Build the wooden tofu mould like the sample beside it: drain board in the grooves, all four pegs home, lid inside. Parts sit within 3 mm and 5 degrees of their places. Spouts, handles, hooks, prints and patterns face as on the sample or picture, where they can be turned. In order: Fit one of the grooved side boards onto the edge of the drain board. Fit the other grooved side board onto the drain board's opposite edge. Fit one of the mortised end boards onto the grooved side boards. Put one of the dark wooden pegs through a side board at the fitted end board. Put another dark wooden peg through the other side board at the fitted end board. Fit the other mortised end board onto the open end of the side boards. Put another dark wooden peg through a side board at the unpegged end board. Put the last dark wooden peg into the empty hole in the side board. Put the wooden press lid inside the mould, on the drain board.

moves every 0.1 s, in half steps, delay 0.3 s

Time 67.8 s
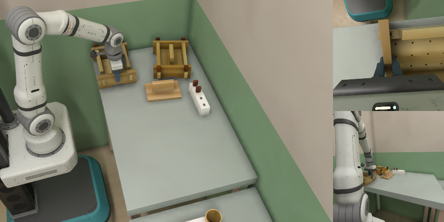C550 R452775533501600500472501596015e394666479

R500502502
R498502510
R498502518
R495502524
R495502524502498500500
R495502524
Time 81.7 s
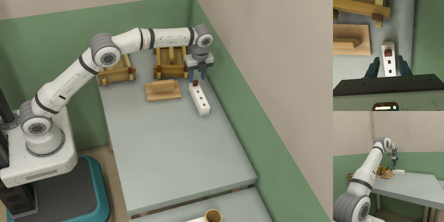C550 R539763521500600501596499528044e451699490

R498524500
R500512500
hold
hold
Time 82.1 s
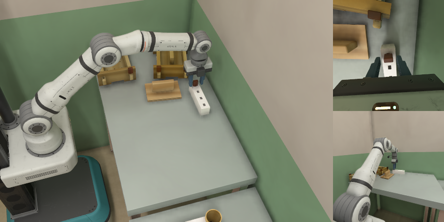C550 R539770521501600501596499528035e451699490

R500500500500500500466
hold
hold
hold
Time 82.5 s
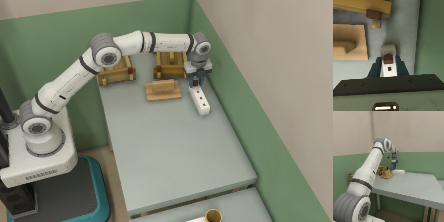C550 R539771521501600501596499528030e451699490

hold
hold
R500476500
R498454500
R494434500
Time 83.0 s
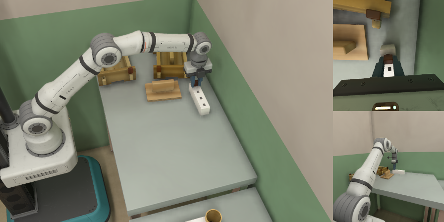C550 R539771521501600501596499528020e451700490

R486432500
R456438501
R424448504
R398462507
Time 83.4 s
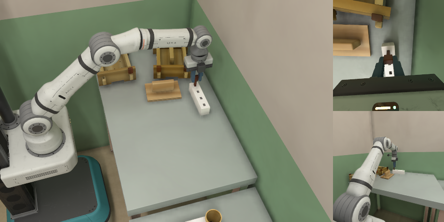C550 R538762521501600501596499528020e450698490

R386472507
R382484507
R380488507
R382492509
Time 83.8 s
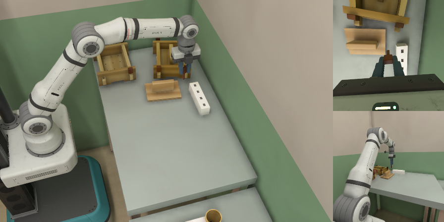C550 R522752522502600501596498528020e438686488

R382494509
R382496507
R380498507500500502500
R380500507
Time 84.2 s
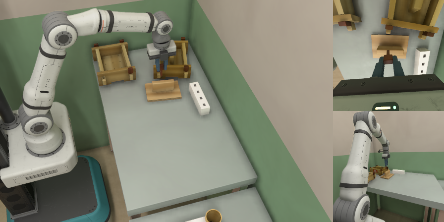C550 R498750523502600501596498528020e418674484

R382502507
R382502507
R382502509500500502500
R382504509
